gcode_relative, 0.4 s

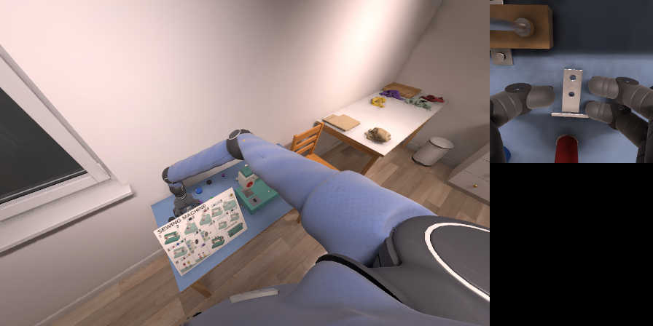R 758 133 758, -1 -1 -100, -21 98 0, 34, tips 0 -29 159, 15 27 160, -15 27 160. Base. Head -20 45. Camera 136 -30 1744, 66 -24 -71, -34 -94 0

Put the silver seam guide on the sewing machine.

G91 G1 X0.3 Y0.0 Z-13.2 A0.0 B0.1 C-0.1 S33.9
